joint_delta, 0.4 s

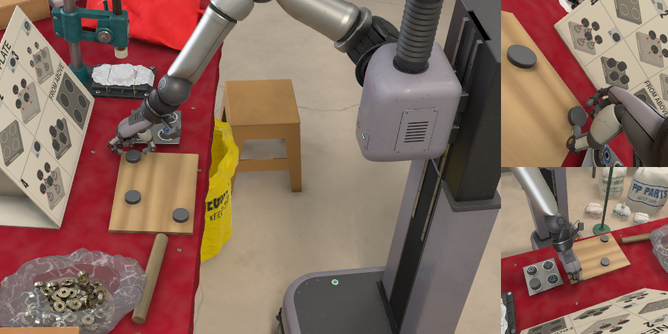R joints 124 14 12 93 65 14 -77, 593 -160 21, 0 0 -100, 100 -5 0, 27, tips 13 12 91, 13 67 91, 5 37 62, -9 34 55. Torso joints 666. Base. Camera 586 1229 1322, -13 -71 -70, -99 14 4

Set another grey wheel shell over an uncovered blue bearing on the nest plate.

R478513515491467513516500t500500500i500500500m500500500r500500500
